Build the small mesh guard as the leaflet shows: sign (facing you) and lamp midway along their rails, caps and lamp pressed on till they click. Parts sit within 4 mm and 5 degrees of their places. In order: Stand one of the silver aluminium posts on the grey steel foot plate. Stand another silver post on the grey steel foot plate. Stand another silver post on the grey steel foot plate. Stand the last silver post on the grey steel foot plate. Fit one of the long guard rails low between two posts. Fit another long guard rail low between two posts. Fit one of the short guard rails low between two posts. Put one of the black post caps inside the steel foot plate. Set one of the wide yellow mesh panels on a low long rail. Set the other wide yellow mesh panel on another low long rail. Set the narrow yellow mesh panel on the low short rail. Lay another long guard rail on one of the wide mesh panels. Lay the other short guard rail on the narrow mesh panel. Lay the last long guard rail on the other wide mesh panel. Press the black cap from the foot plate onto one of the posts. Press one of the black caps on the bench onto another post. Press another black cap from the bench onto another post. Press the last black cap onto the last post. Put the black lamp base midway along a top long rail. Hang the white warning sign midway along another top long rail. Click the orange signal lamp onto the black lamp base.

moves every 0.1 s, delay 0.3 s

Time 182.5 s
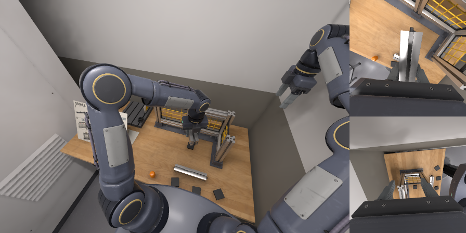C548 R614590351500600500469500405070e591550278 L527637340500600500600500507040e463541309

L552483509501511499500
L550484509501511499500
L551484510500511500500
L549488510500511500500
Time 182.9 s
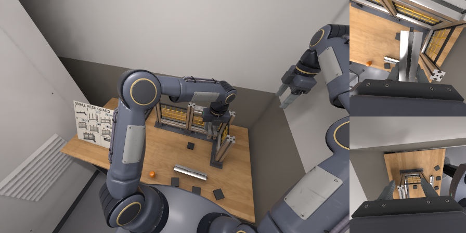C548 R614590351500600500469500405070e591550278 L550631345499600500599501490040e479548315

L546494509501510499500
L529508505501506499500
L512518502
L501514501
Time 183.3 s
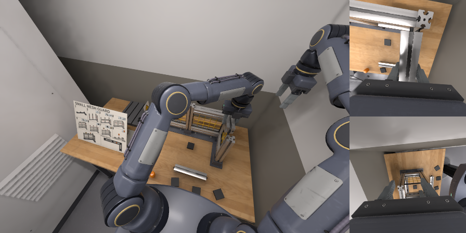C548 R614590351500600500469500405070e591550278 L572625349499600499596501473040e498559317

hold
hold
hold
hold
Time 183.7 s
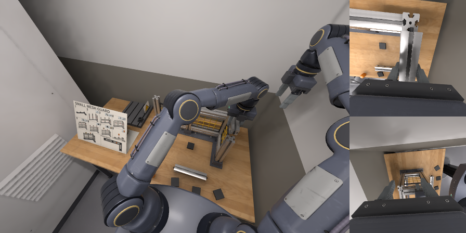C548 R614590351500600500469500405070e591550278 L578631350500600500595500470040e506566318

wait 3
L498499500
L497499500
L496499500
hold
hold
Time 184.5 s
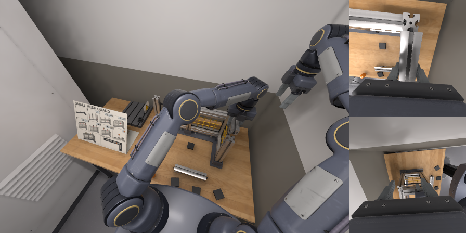C548 R614590351500600500469500405070e591550278 L578631350500600500595500470040e506566318

hold
L498503499500501500500
L498508500500502499500
L498511500
L498511499
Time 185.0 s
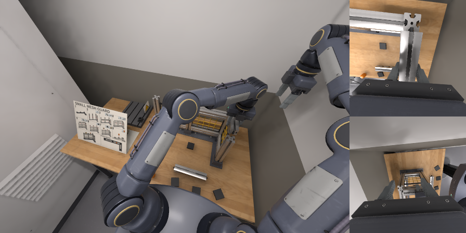C548 R614590351500600500469500405070e591550278 L577631350500600500595500470040e505565318

L498512499
L499511499
L499506499
hold
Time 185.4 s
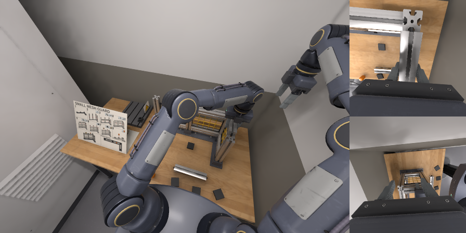C548 R614590351500600500469500405070e591550278 L577637350500600500595500468040e505566319

hold
hold
L499505499
L499512499
L498514500
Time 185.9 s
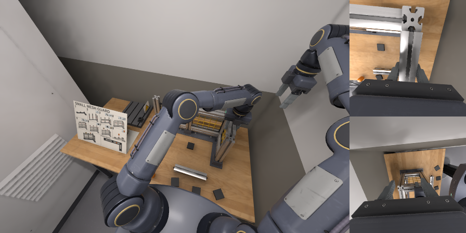C548 R614590351500600500469500405070e591550278 L577639350500600500595500468040e505567320

L498511500
L498510499
L499508499
L499504499
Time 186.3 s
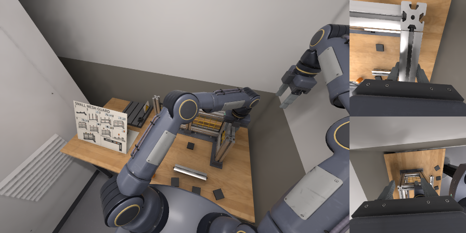C548 R614590351500600500469500405070e591550278 L577644350501600500595499468040e506568321

hold
hold
L498502500501500500520
hold
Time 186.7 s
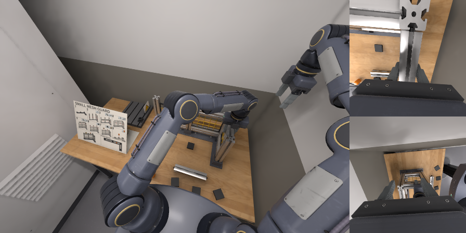C548 R614590351500600500469500405070e591550278 L577647351501600500595499468040e506569321

hold
hold
hold
L499500499500500500500
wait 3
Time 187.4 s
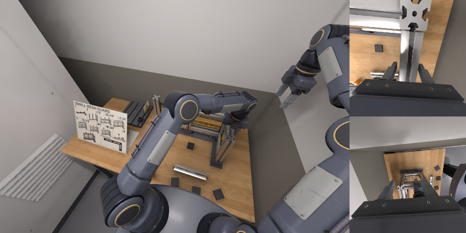C548 R614590351500600500469500405070e591550278 L577648351500600500595500468060e506569321

hold
L498482499e497497501
L497464500500500500510
L494455503500502500500
L488455506499506501500
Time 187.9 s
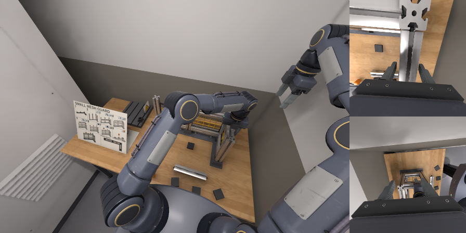C548 R614590351500600500469500405070e591550278 L577647350500600500595500468060e506569321

L477473514498511501500
L467493521498515501500
L463508522498517502500
L464513518497518502500
